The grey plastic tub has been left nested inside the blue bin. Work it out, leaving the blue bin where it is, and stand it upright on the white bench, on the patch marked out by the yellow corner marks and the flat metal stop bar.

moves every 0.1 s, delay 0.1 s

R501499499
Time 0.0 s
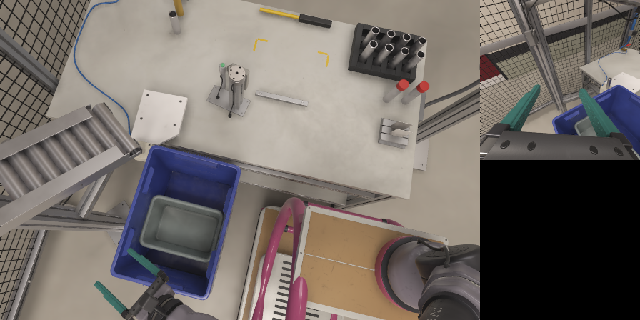C577 R432692232422538549560529574080e539589207

R501500500
R502504501501500499500
R503511503502499496500e495503506
R506518505502499494500e492504512
R509525508502498492500e489506517
R512532508503497489500e487508520
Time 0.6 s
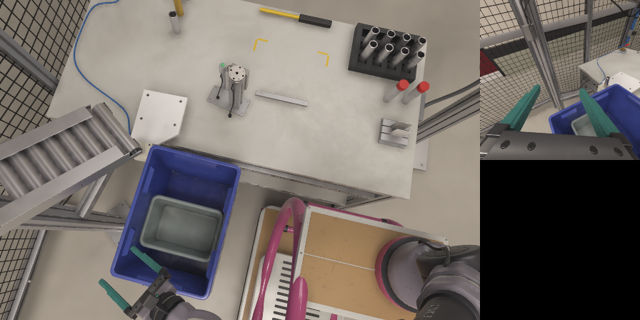C577 R433696234423541549561525575080e537591209

R515538510504497487500e485511524
R517541510504496486500e484512529
R520543509503495485500e484513535
R522543508502494484500e486514540
R524542506501493484500e488515543
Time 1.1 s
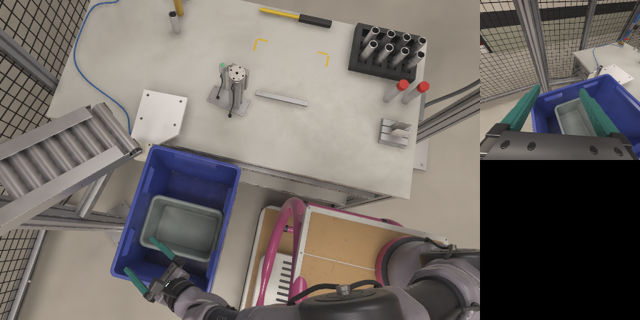C577 R440716238431554547560506580080e530596222

R524539505500492484500e490515547
R524535502499491485500e493516550
R523529500498491487500e497516551
R521523498497491488500e500515551
R518517497497491490500e504515550
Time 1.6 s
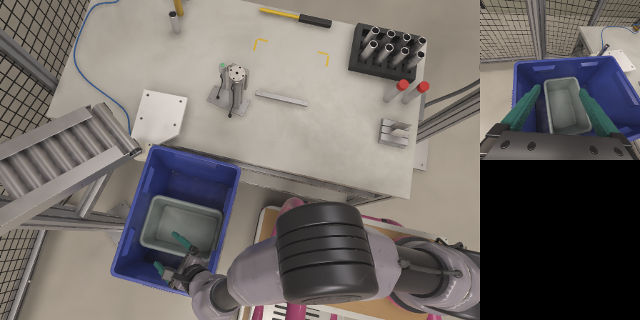C577 R452735240442571538548492588080e525604246

R516511497496491492500e507515549
R513505496496491494500e509513546
R510502497496492496500e511512542
R507499497497492497500e511512537
R505496498497494498500e511510531
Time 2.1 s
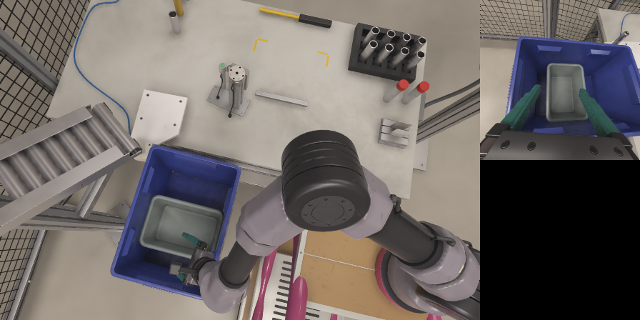C577 R460741239447581525532492594080e528611269

R503495498498495499500e510508525
R503496499498496500500e508506519
R502497499e506504513
R501497499499499500500e503502507
hold
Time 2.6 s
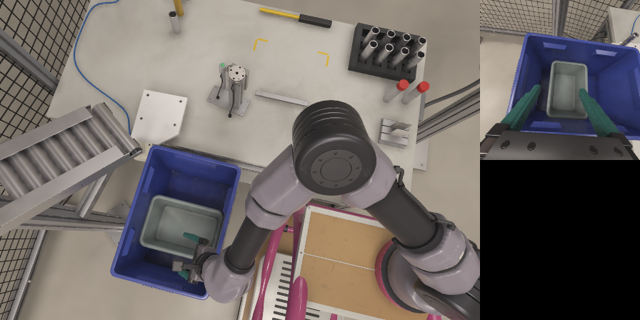C577 R462739239447583518524495597080e533615281

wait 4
R501499499
hold
hold
hold
R499506498501500499497
R497515497501500498491
R495524496
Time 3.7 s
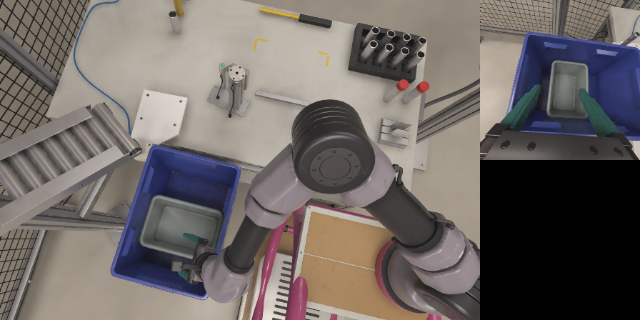C577 R461741238447583518524494597080e532616281

R494528496500500498486
R493531495500500497500
R493531495501500497494e482528495
R493532495501500497500e483529495
R493532495501501497494e484528494
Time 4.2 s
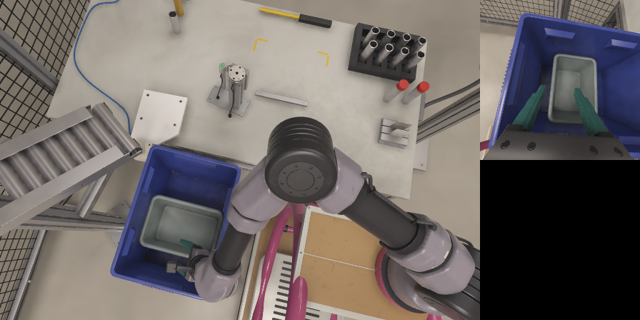C577 R458756236451585519524492597058e524628279

R493531495501501497500
R493531496501500497495
R493531495500500497500
R494530496500500497497
R495524496
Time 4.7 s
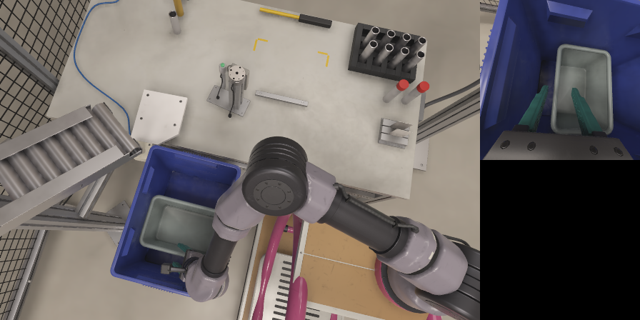C577 R454773234457588520524490597044e516642275

R496518497501500499500e494518496
R499510498
hold
hold
hold
R497506501500500500497
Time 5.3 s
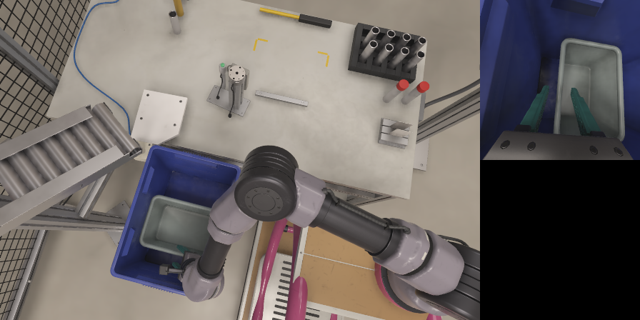C577 R452779233458589520524489596044e513649273

R493514503500500500493
R491521504
R490523505500500500490
R489524505
R489523506e498524500
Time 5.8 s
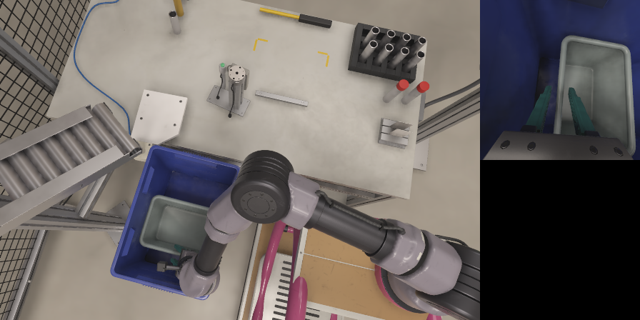C577 R449787235458589520524489596034e512656272

R490520504
R493517504
R496510501
R499503500500500501497
hold
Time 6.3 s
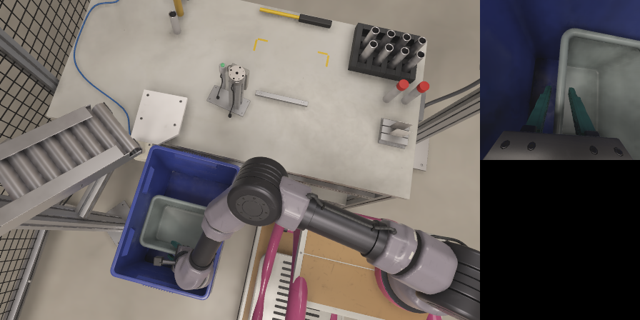C577 R444797238459589520524489596034e510665271

R501499500500500500500
R500498500500500500466
hold
R501499499
hold
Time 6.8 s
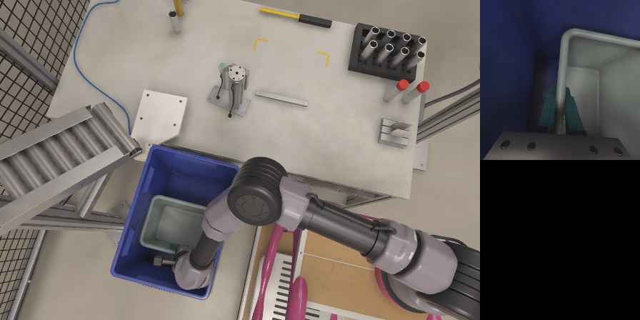C577 R444797237458589520524489596013e511665271

hold
R502491503499500500500
R503484508497500500500
R504478514496500501500
R504478516494500502500
R505477518492500502500e522487536
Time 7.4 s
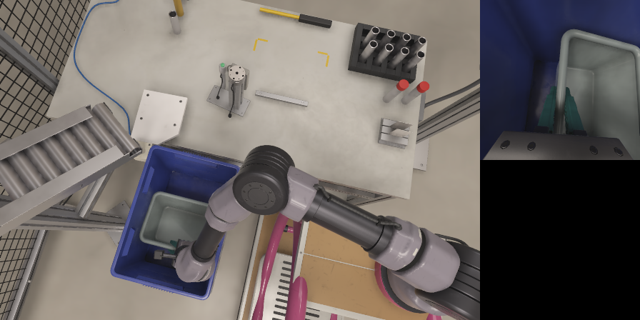C577 R445791241457589516524494597013e513661276

R505478519490500502500
R505478517487500503500
R504478513485500504500
R503477510484500504500
R502477504484500504500
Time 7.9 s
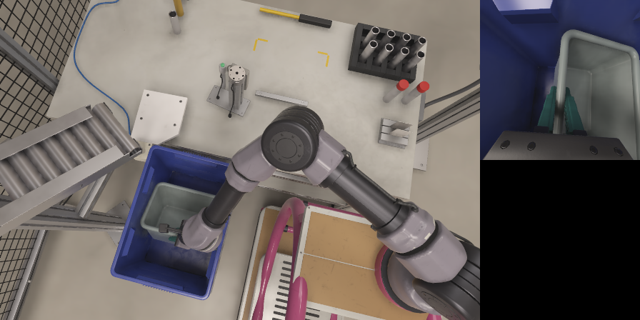C577 R447781249452588495524518595013e527657297

R501476500484500504500
R500475495484500504500
R499473491485500504500
R498472488487500503500
R497473484491500502500
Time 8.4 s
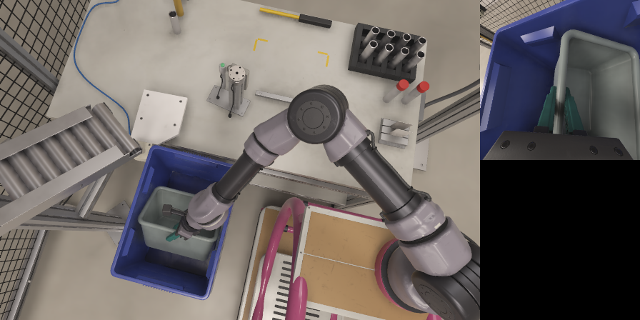C577 R447769248446579471521546586013e541657310

R495475481495500501500
R495476480498500501500
R496476481
R498475484501500500500
R498473488502499500500
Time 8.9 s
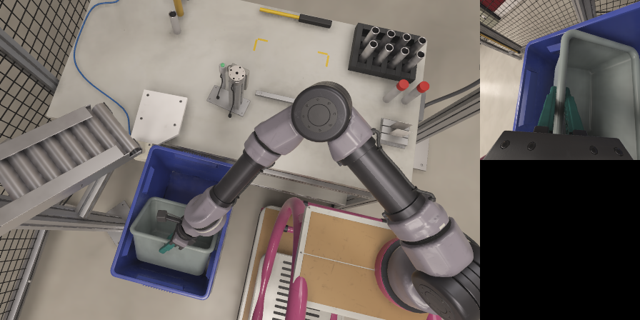C577 R445757239445576465521553582013e541651309

R499471491503499499500e496470488
R499471495504500499500e498467487
R500473498504500499500e499468486
R500478499503500500500e499472487
R501487500502500500500
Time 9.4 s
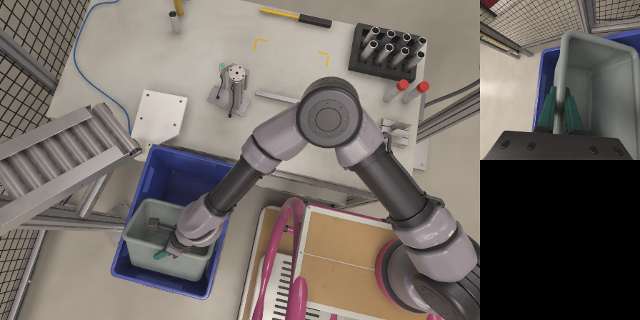C577 R444744236446578469521548585013e540636303

R501494499
hold
hold
R501492501506500499500
R501485502511500497500
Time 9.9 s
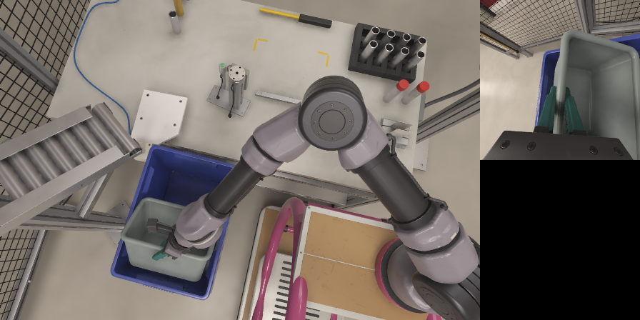C577 R444742236446579470521547586013e540632301

R501479502515500496500
R502477504517500496500
R503477507519500496500
R503477510519500496500
R504479516519500496500
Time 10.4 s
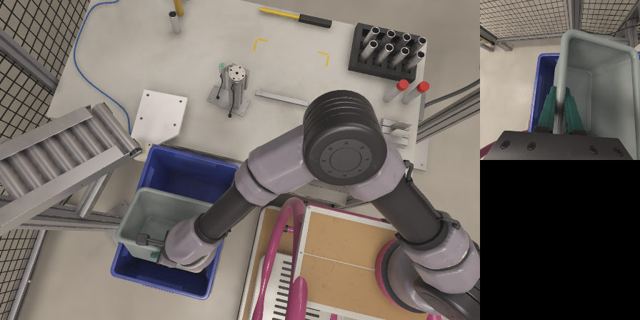C577 R445732239452587494524520595013e536613284

R506479522519500496500
R509480527518500496500e505479479
R513481531518500497500e508480482
R522483536518500499500e512477484
R532485538518499501500e517475486
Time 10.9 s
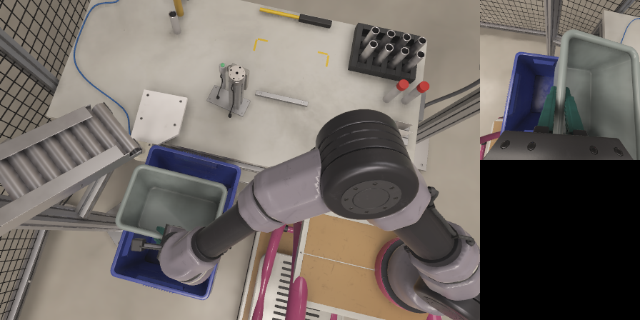C577 R449723252457588521524488596013e538601271

R540489540515499502500
R544493539512499502500
R546497538508500501500
R547500536505500500500
R547500535504500500500
